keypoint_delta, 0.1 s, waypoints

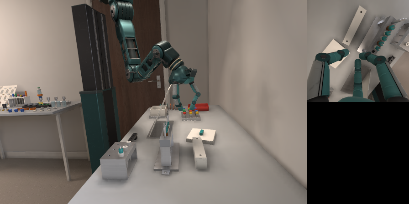R 105 148 662, -2 98 -17, -98 1 18, 23, tips 0 -35 152, 11 6 152, -10 6 153. Base. Camera 317, -1 18 98, 100 7 0

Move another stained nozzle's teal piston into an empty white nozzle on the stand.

R455494468496501503504501501t500501500i500500500m500500500 B500500500
